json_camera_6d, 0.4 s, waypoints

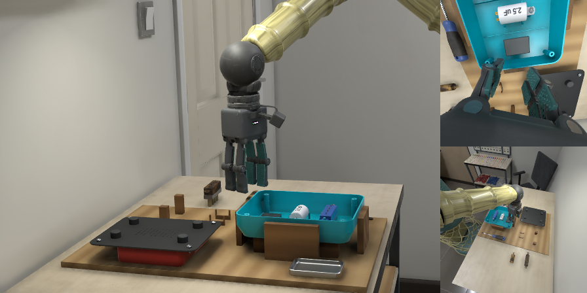R 53 66 1425, 5 98 21, -69 18 -70, 48. Base. Camera 1339, -4 -98 -20
{"arm": {"position": [0.053, 0.066, 1.425], "rotation": [0.724, 0.110, -0.681, -0.689, 0.180, -0.702], "gripper": 0.048}, "base": [0.000, 0.000, 0.000]}

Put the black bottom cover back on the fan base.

{"arm": {"position": [-0.061, 0.095, 1.317], "rotation": [0.397, 0.172, -0.901, -0.917, 0.116, -0.382], "gripper": 0.048}, "base": [0.000, 0.000, 0.000]}
